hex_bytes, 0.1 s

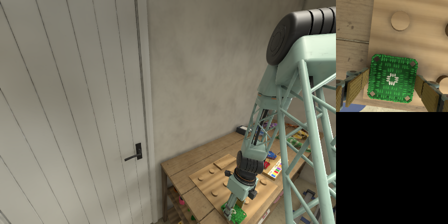R 371 730 406, 0 100 0, 87 0 50, 102. Base. Camera 776, 0 34 94, 100 0 0

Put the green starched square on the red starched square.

800800800800800800782800800800
